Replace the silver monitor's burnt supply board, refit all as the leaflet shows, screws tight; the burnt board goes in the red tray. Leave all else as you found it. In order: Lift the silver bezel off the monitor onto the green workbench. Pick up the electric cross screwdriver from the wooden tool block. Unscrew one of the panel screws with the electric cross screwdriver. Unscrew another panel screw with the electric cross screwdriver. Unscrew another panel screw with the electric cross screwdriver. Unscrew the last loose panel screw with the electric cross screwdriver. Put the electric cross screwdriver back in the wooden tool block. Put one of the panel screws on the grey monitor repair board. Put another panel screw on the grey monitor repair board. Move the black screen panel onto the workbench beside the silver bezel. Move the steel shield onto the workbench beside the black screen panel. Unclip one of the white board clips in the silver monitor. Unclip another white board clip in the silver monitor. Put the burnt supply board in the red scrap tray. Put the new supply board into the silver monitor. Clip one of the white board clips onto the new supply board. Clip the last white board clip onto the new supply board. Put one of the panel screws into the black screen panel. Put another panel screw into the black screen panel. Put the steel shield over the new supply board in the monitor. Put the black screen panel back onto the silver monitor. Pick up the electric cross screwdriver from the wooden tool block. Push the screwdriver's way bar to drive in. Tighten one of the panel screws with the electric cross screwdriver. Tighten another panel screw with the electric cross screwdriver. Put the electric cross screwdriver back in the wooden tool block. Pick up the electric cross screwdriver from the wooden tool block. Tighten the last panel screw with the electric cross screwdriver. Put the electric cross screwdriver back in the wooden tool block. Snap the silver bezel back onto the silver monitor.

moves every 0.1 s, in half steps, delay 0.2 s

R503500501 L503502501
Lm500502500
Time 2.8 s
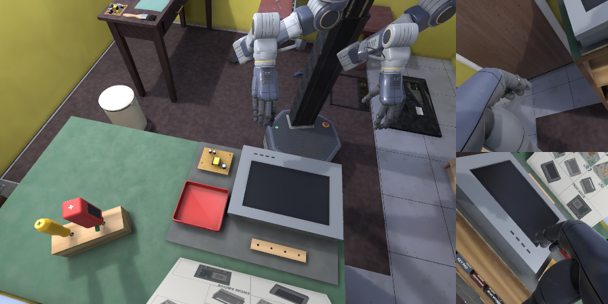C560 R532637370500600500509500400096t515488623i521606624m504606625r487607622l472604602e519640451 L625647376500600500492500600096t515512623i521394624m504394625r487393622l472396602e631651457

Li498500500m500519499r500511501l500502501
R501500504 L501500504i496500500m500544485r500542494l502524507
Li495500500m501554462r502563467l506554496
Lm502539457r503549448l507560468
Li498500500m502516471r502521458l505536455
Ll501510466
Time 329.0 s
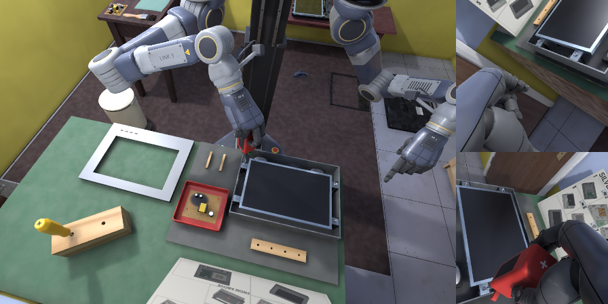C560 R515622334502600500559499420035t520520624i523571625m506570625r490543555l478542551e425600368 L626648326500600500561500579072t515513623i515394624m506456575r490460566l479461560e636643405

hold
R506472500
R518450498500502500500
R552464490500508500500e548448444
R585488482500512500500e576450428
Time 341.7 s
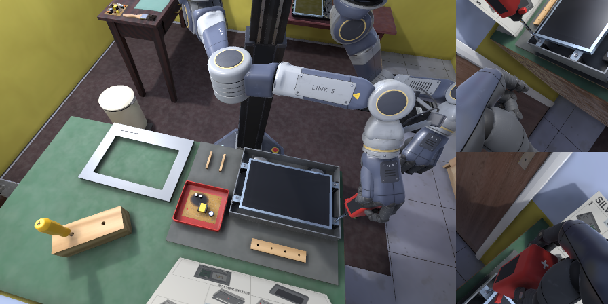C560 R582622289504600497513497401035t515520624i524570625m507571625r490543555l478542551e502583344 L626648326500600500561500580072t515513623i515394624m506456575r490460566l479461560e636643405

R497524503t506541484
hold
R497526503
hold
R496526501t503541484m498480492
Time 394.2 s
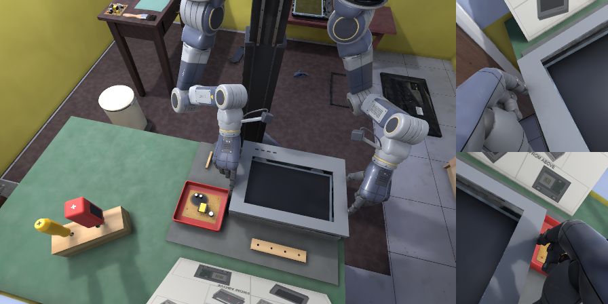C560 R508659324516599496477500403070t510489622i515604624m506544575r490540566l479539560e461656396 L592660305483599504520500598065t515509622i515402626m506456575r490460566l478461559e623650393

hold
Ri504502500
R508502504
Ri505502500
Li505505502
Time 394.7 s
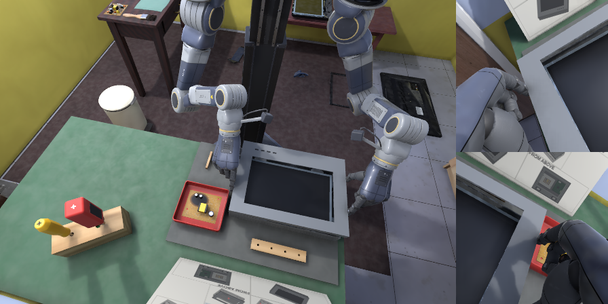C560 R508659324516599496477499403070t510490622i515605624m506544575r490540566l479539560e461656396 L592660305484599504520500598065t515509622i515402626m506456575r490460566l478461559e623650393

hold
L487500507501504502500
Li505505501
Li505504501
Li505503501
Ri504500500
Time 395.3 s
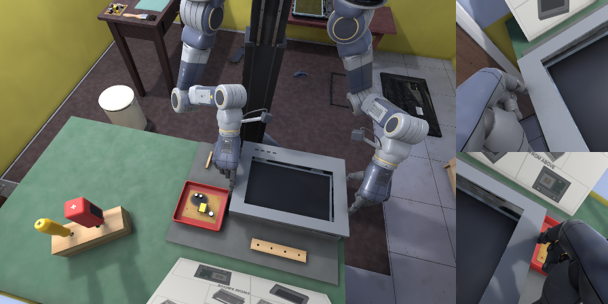C560 R508659324516599496477500403070t510490622i515606623m506544575r490540566l479539560e461656396 L592660305483599504520500598065t515509622i515402626m506456575r490460566l478461559e623650393

hold
hold
hold
hold
Li505503501
hold
hold
hold
Ri504503499
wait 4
Ri505504499
hold
hold
Li505504501
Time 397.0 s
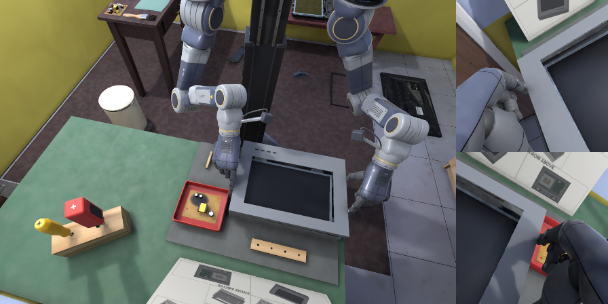C560 R508659324516599496477499403070t510489622i515605624m506544575r490540566l479539560e461656396 L592660305483599504520500598065t514509622i515401626m506456575r490460566l478461559e623650393

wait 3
Li505504502
Ri504501499 Li505505502
hold
L486502507
hold
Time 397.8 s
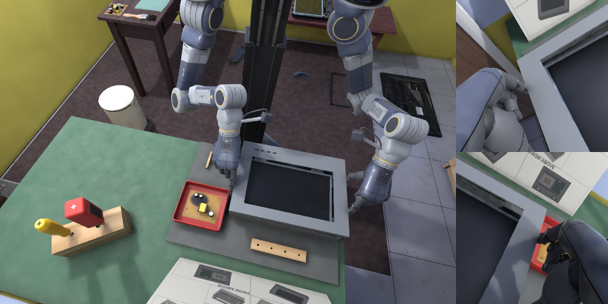C560 R508659324516599496477500403070t510490622i515606624m506544575r490540566l479539560e461656396 L592660305483599504520500598065t514509622i515402626m506456575r490460566l478461559e623650393

Ri504503499 Li505504501
hold
Ri504504498 Li505503501
Ri504505498
Ri504505498
Ri504505498
Ri504505498
Ri504505498
Ri504505498
Ri504506498
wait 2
Ri504503498
Ri504502499
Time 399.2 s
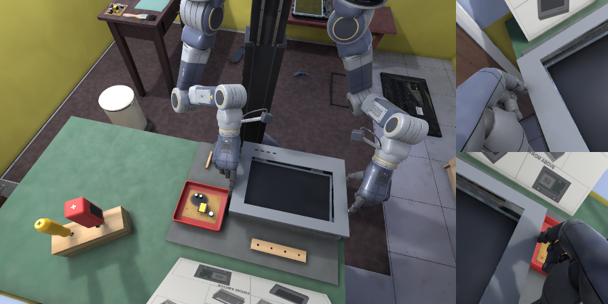C560 R508659324516599496477500403070t510491623i515609623m506544575r490540566l479539560e461656396 L592660305483599504520500598065t514509622i515401625m506456575r490460566l478461559e623650393

Ri504502499 Li506504501
Ri504503499
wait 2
Li505505502
hold
Ri504504498 Li505506502
Ri504504498
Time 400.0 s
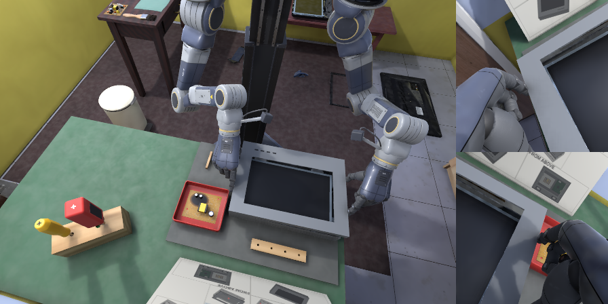C560 R508659324516599496477500403069t510491623i515607623m506544575r490540566l479539560e461656396 L592660305483599504520500598065t514509622i516401625m506456575r490460566l478461559e623650393

hold
Li505505501
hold
Li505504501
Ri504505498
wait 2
Li505505502
hold
Li505506502
hold
Li505505501
Li505504501
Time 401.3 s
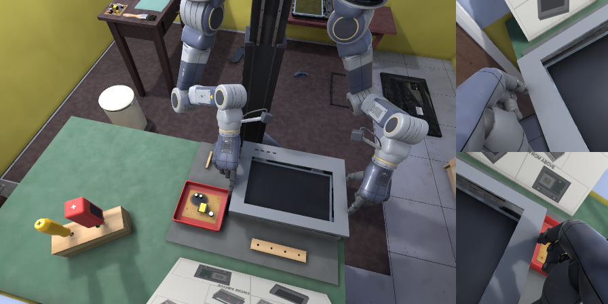C560 R508659324516599496477500403070t510491623i515607623m506544575r490540566l479539560e461656396 L592660305483599503520500598065t514509622i515402626m506456575r490460566l478461559e623650393

Ri504505497 Li505503501
hold
hold
hold
Ri505506497
Ri505506497
hold
hold
hold
Ri505505498
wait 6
Ri504504498 Li505503501
hold
hold
hold
Li505504501
hold
hold
hold
Li505505502
hold
Li505506502
hold
Li505505501
R508506504 L486500507500504500500
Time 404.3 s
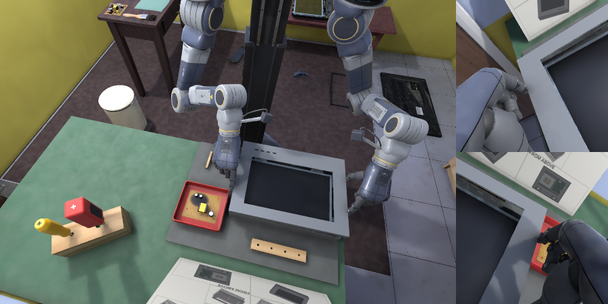C560 R508659324516599496477500403069t510491623i515607623m506544575r490540566l479539560e461656396 L592660305483599503520500598065t515509622i515402626m506456575r490460566l478461559e623650393

R505514509496500495500 L482500509497506497500i505504501
R503520514493500492500 L481500511494508496500
R504520516493500492500 L481498513494506496500
R505516513494500494500e524512542 L481500511495506498500
R506516506497500497500e515506524 L484508508i505505502
R509516501e510502511 L487514505
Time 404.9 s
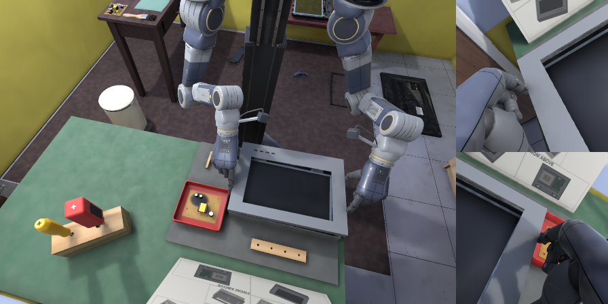C560 R507662325519598492476497403069t510491623i515607623m506544575r490540566l479539560e466659407 L591659306487599500521503598065t515509622i516402626m506456575r490460566l478461559e622651395

R511512500e502500499 L488512502
R512508498 L490508501i505505501
R513504493 L491504499
R514502493 L490504497i505504501
R511500496501498502500i505506497 L489510500501506504500
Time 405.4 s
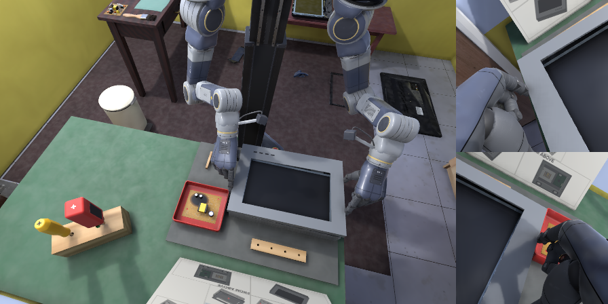C560 R507665325520598491475496403070t510491623i515607623m506544575r490540566l479539560e469660411 L592661305488599499522504598065t515509622i516402626m506456575r490460566l478461559e621652396

R510500499501498504500 L488516502502506506500
R508502499 L487516505502504506500
R506504500502498499500 L485510505503504503500
R505506502504498499500i506508497 L485510505505504502500
R505508502506498498500 L485510505506504500500
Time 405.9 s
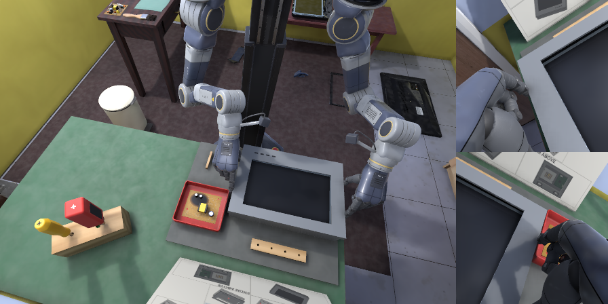C560 R508665324518598492475497403071t510489622i515606623m506544575r490540566l479539560e466659407 L592664304485599500522503597065t514509622i516403626m506456575r490460566l478461559e621652396

R507508502 L486508507506504500500
R508508504501498497500i505507497 L484506510
L486504509
L486502509
Li504504501
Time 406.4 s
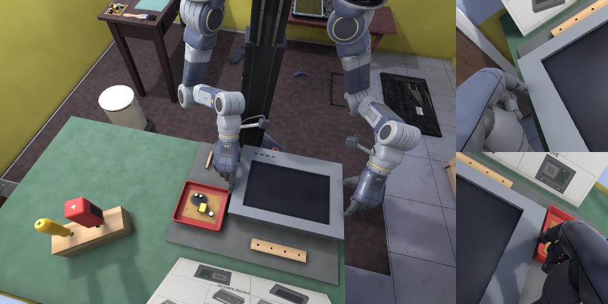C560 R508666325518598496475500403070t510490622i516607623m506544575r490540566l479539560e465659406 L592666304486599504522499598065t514509622i516402626m506456575r490460566l478461559e621651394

hold
L486502507
Ri504506497
Ri504506497
Ri504505497 Li505505502
hold
Li505506502
hold
Li505505501
hold
Li505504501
hold
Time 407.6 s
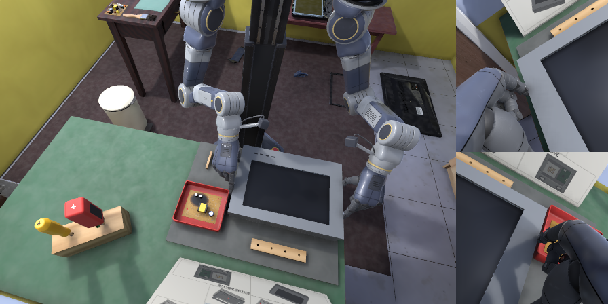C560 R508666325518598496475500403070t510491623i515608623m506544575r490540566l479539560e465659406 L592666304486599504522499598065t514509622i515402626m506456575r490460566l478461559e621651395

hold
Ri504505498
Li505505502
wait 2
Li505505501
Ri503504498
Li505504501
hold
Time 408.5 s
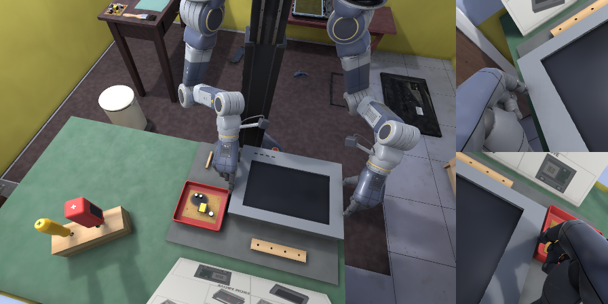C560 R508666325518598496475500403070t510491623i515608623m506544575r490540566l479539560e465659406 L592666304486599504522499598065t514509622i515402626m506456575r490460566l478461559e621651395

hold
hold
Ri504505498
hold
hold
Li505505502
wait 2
Li505505501
Li505504501
Li505503501
hold
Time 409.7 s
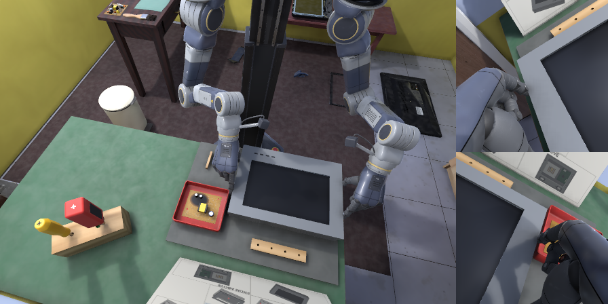C560 R508666325518598496475500403070t510491623i515607623m506544575r490540566l479539560e465659406 L592666304486599504522499598065t514509622i515402626m506456575r490460566l478461559e621651395

hold
hold
hold
hold
hold
Li505503501
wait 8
Li505504501
hold
hold
hold
Li505504502
Li505505502
hold
hold
Li505504501
hold
hold
Li505503501
hold
Li505504501
hold
hold
hold
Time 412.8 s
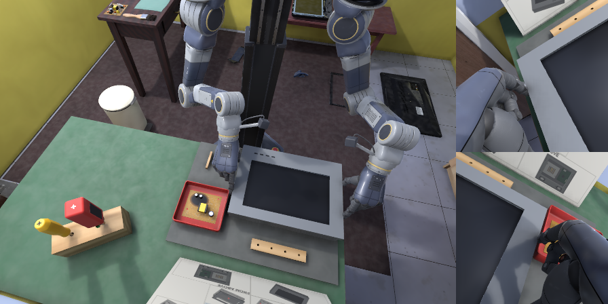C560 R508666325518598496475500403070t510491623i515607623m506544575r490540566l479539560e465659406 L592666304486599504522499598065t514509622i515402625m506456575r490460566l478461559e621651395

Li505505502
hold
Li505506502
hold
Li505505501
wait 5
Li505505502
Li505506502
hold
hold
hold
Ri505505498
Li505505501
hold
hold
R498504505 L498502505
R488504508 L508502504
R487502507 L510500503
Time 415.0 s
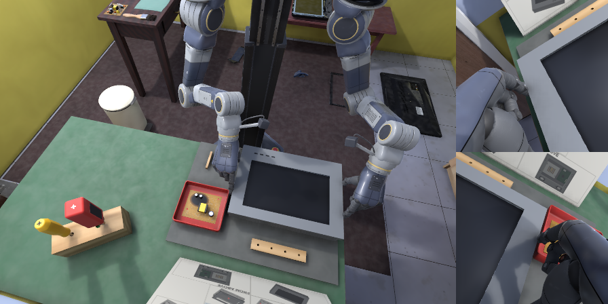C560 R508666325518598496475500403070t510491623i515607623m506544575r490540566l479539560e465659406 L592666304486599504522499598064t514509622i515402625m506456575r490460566l478461559e621651395

R489500506t502501500 L507500502t500501501i503505501
R493498505t503500500i497500500 L503496501t498503501i502503501
R497494503t501498500i496498500 L501490502i499500500
R507480502501500504500t499496500 L494478506499500498500t498502500i499493499
R517468500503498508500t499497500i498499500 L483470512499500496500i496490498
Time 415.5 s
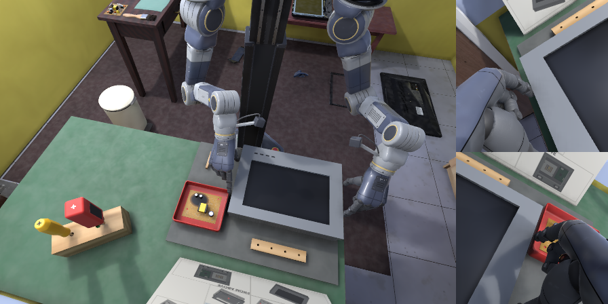C560 R505666326519598496476500403069t518492623i519608623m506544575r490540566l479539560e467660410 L594666304485599505523499597063t517510623i521407627m506456575r490460566l478461559e622651394

R533476499502496512500 L469482522497498492500i498490497e500500500
R544494497504496516500t498499500 L461500529496498489500i497494498e489508510
R530508500 L474512522i498497499
R511518500t498500500 L491518510
R501522502500500500500 L499520503
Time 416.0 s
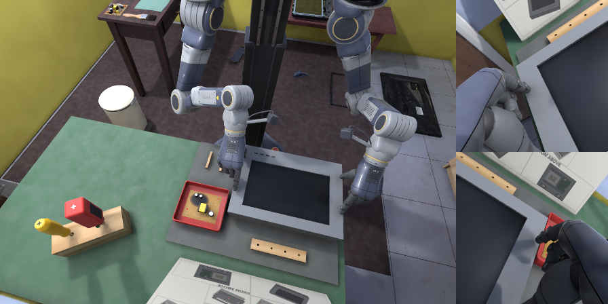C560 R512661325510599498478500402072t517488623i515606623m506544575r490540566l479539560e461655392 L588661308491600503522499597070t515512623i517397625m506456575r490460566l478461559e622651395

R499518503e497502510 L499518503
R499514503e495500504 L501516502500500500500
Ri500498501e499502503 L500514500
hold
hold
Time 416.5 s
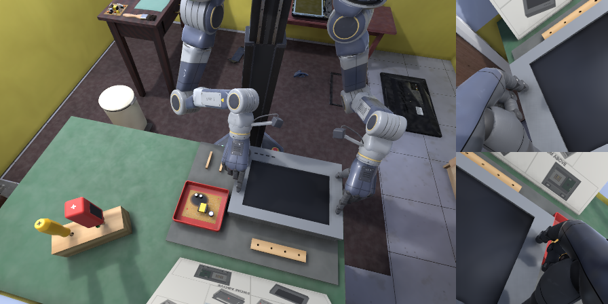C560 R513664325509600498478500402073t516487623i515607623m506544575r490540566l479539560e461655393 L587664309491600502522500597073t515513623i515394623m506456575r490460566l478461559e619653397

R499484503t499502501 L501484502
R498454507 L502454506t500498500
R497428520499500503500 L511430517499500498500t500499500
R495422538499500504500t500499500e496468436 L520422533499500496500
R496444537i500501500e492470448 L516442533t500501500
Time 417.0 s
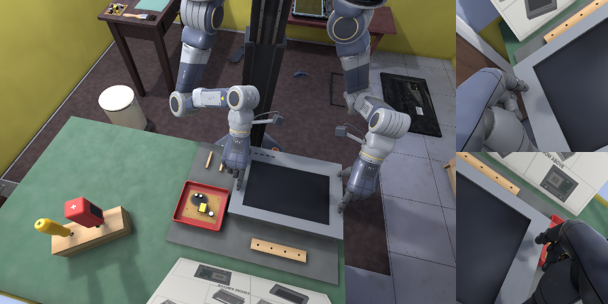C560 R513659325509600498478500402071t515489623i515605624m506544575r490540566l479539560e461654389 L588659309491600502522500597072t515512623i515394624m506456575r490460566l478461559e622651394

R497472527e490478467 L510472522499500498500
R507478513497496499500e463454451 L509488514
R510478509e420400418 L509490514499500498500
R492494518503502503500e405370419 L507488514
R481500524506504504500e441408453 L505488515
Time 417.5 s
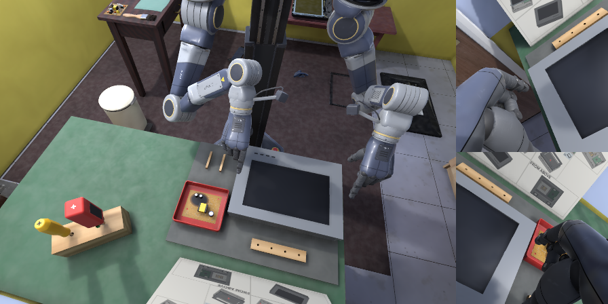C560 R513645332508600497479498402071t515488623i515604624m506544575r490540566l479539560e457645376 L592646315494600501522500598072t515512623i515394624m506456575r490460566l478461559e627647392

R489494523e479456478 L508488516499500498500
R497488520503500501500e493472481 L510488516
R500488517e495466481 L510488516501500497500
R498482524501500502500e489440470 L512482521501500497500
R494466543501500504500e485386452 L521466535499500496500
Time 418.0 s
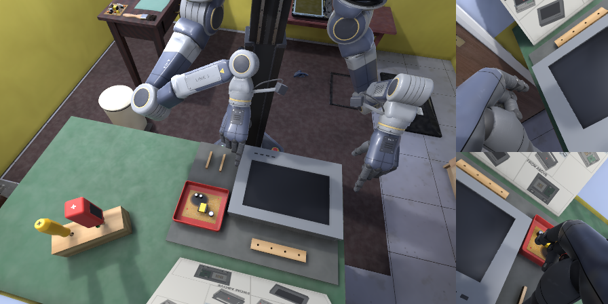C560 R511642337505600499478500403071t515488623i515604624m506544575r490540566l479539560e444625363 L594643319495600501522501598072t515512623i515394624m506456575r490460566l478461559e628647393

R493454558502500506500e492352448 L528454549498500494500e541470509
R493456558502500506500e504366463 L530456549e553458513
R496464548501500504500e509398478 L525466540501500496500e550458514
R497480527e506440492 L513480523e532470507
R499494509503498501500
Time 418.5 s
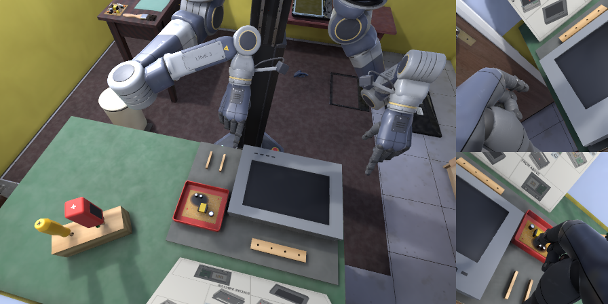C560 R510633348502600499478499403071t515488623i515604624m506544575r490540566l479539560e442596352 L600633328499600500522500598072t515512623i515394624m506456575r490460566l478461559e636641395

L498502501
R498502501
hold
hold
hold
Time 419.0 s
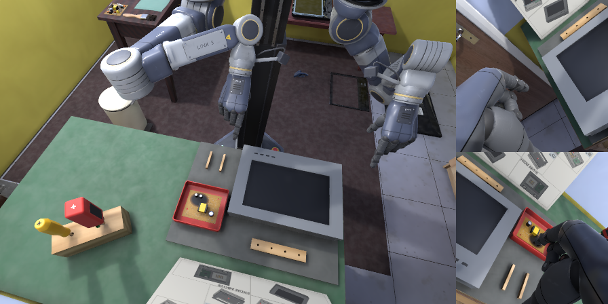C560 R509630351500600500478500402071t515488623i515604624m506544575r490540566l479539560e443589351 L602630331500600500522500598072t515512623i515394624m506456575r490460566l478461559e640637397

R497504503 L497500503
R497504503
hold
hold
hold
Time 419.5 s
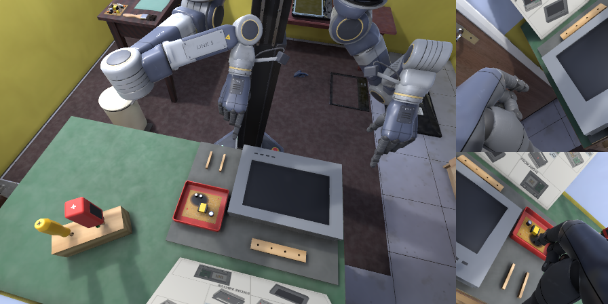C560 R509630352500600500478500402071t515488623i515604624m506544575r490540566l479539560e443589351 L602630331500600500522500598072t515512623i515394624m506456575r490460566l478461559e640637397

hold
hold
hold
hold
hold
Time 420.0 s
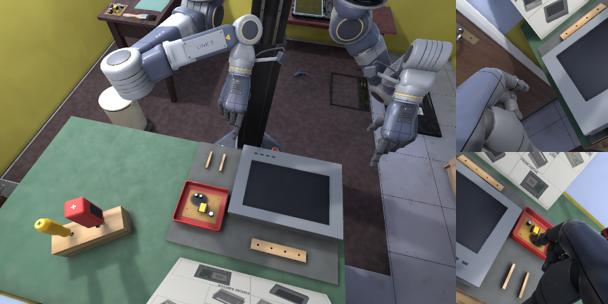C560 R509630352500600500478500402071t515488623i515604624m506544575r490540566l479539560e443589351 L602630331500600500522500598072t515512623i515394624m506456575r490460566l478461559e640637397

hold
hold
hold
hold
hold
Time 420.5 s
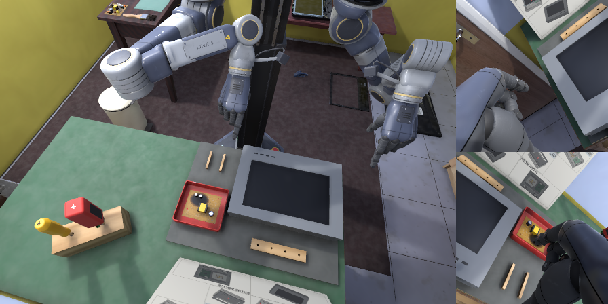C560 R509630352500600500478500402071t515488623i515604624m506544575r490540566l479539560e443589351 L602630331500600500522500598072t515512623i515394624m506456575r490460566l478461559e640637397

done
